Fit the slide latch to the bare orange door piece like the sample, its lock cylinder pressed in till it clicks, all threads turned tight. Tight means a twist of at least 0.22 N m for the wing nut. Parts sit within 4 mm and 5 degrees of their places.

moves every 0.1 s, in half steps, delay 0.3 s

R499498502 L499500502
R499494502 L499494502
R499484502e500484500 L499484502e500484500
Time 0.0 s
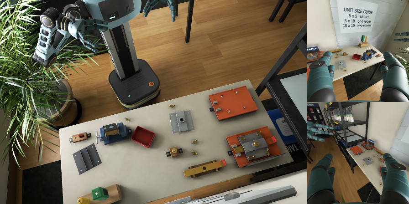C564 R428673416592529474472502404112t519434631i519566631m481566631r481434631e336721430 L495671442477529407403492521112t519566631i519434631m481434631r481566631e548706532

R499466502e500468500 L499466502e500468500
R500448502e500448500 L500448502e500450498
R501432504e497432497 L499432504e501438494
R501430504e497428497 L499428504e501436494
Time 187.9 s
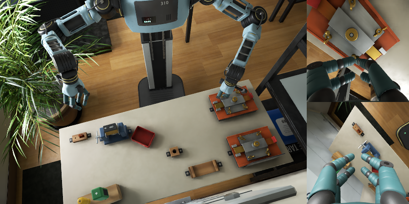C564 R403701347491594468549532581014t519485631i519515631m481515631r481485631e370675426 L579763384500600500444500417000t501500633i519487605m481487605r481513605e609696454

Lt510539493
Li500480500m500481500r500520500
Lt503510496
Lm500497499r500503499
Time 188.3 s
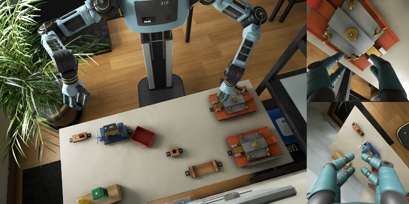C564 R403701347491594468549532581014t519485631i519515631m481515631r481485631e370675426 L579763384500600500444500417075t512545638i519454631m481453631r481546631e609696454

L501500504t501495499i500505499m500505499r500495499
L503500514t501488500i500512500m500511500r500488500
L503500524500502500500t500488500m500511500
L504506526t500489500i500511500m500511500r500489500
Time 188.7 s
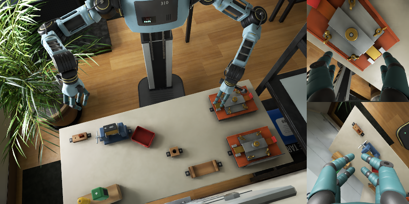C564 R403701347491594468549532581014t519485631i519515631m481515631r481485631e370675426 L579763384500600500444500417112t518566631i519434631m481435631r481566631e609696454

L505510521t500489500i500511500m500511500r500490500
L503510512t500489500i500511500m500511500r500490500
Lt500489500i500511500m500511500r500489500
Lt500489500i500511500m500511500r500490500
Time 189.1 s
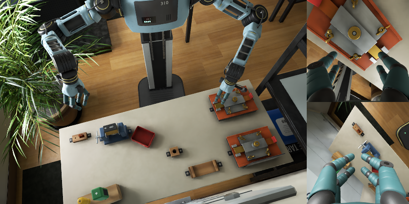C564 R403701347491594468549532581014t519485631i519515631m481515631r481485631e370675426 L579763386500600500444500417091t519553631i519446631m481446632r481554632e610694455

Lt500489500i500511500m500511500r500490500
Lt500488500i500511500m500511500r500489500
Lt500488500i500512500m500511500r500489500
Lt500487500i500512500m500512500r500488500
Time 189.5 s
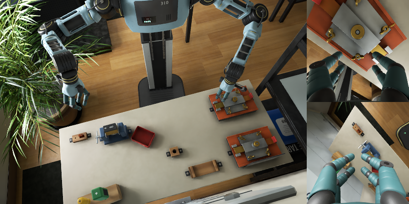C564 R403701347491594468549532581014t519485631i519515631m481515631r481485631e370675426 L580764387500600500444500417065t519539631i519458631m481459632r481542632e611694456

Lt500487499i500513499m500513499r500487499
Lt500494499i500513499m500513499r500487499
Lt500495500i500506500m500506500r500492500
Lt500498500i500505500m500505500r500495500
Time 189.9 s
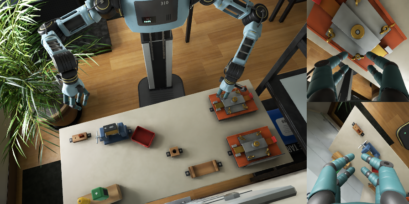C564 R403701347491594468549532581014t519485631i519515631m481515631r481485631e370675426 L580764387500600500444500417037t519524632i519471632m481471632r481530632e611694456

Lt500499500i500501500m500501500r500499500
L500502502500502500500t500495498i500509497m500509497r500491497
L500508502500506500500t500495500i500505500m500505500r500495500
L500516502500510500500r500496500
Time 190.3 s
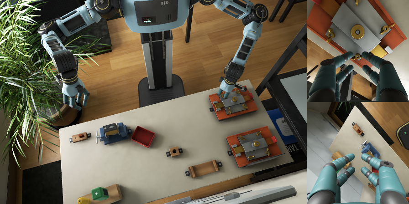C564 R403701347491594468549532581014t519485631i519515631m481515631r481485631e370675426 L580764387500600500444500417018t519516631i519482631m481482631r481519631e611694456

L500522502500510500500t500497501i500502501m500502501r500497501
L500524502500508500500t500496500i500504500m500504500r500496500
L500520502t500495500i500504500m500505500r500496500
L500516502498518500500t500495500i500504500m500505500r500495500
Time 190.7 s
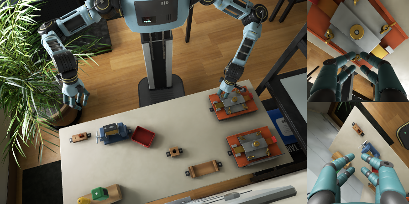C564 R403701347491594468549532581014t519485631i519515631m481515631r481485631e370675426 L580766387500600500441500419008t519511631i519487631m481487631r481514631e610694456

L500508502498554500500t500496500i500504500m500504500r500496500
L500504502500592500500i500504500m500505500r500496500
L500500502500618500500i500502499m500502499r500498499
L500500502500630500500t500493497i500510496m500509496r500491496
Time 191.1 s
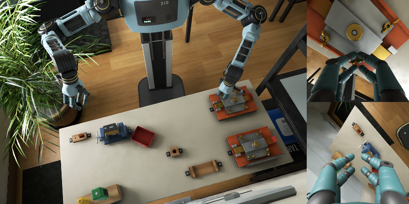C564 R403701347491594468549532581014t519485631i519515631m481515631r481485631e370675426 L580769387500600500436500423000t519506631i519491631m481492631r481509631e610696456

L500500502498634500500t500496498i500506498m500504498r500495498
L500498502498630500500t500491496i500513494m500512494r500487494
L502498501500614500500t500484491i500524486m500522487r500477487
L502498501500598500500t500480488i500530480m500528481r500471481
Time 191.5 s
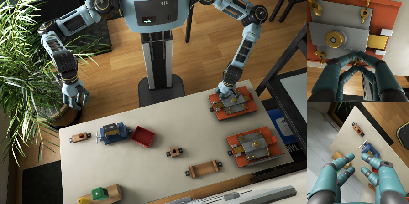C564 R403701347491594468549532581014t519485631i519515631m481515631r481485631e370675426 L579769388500600500407500464000t519505631i519492631m481495631r481507631e610695455

L500500500500586500500
L500500500500580500500
L500498500500578500500
L500498500500578500500
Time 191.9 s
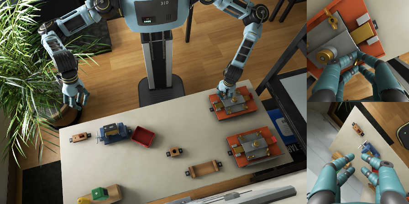C564 R403701347491594468549532581014t519485631i519515631m481515631r481485631e370675426 L580769388500600500405500532000t520503630i519493631m481497630r481506630e611693455

L500500500500578500500t498482489
L500500500500572500500
L500500500500558500500
L500498500500544500500
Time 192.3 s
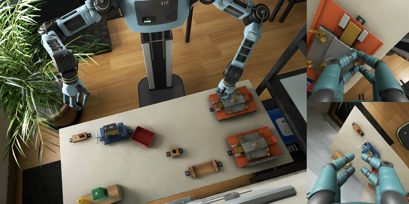C564 R403701347491594468549532581014t519485631i519515631m481515631r481485631e370675426 L580769388500600500426500568000t520503630i519493631m481497630r481507631e611692454

L500498500500534500500
L500498500500530500500
L500500502500500500500
hold
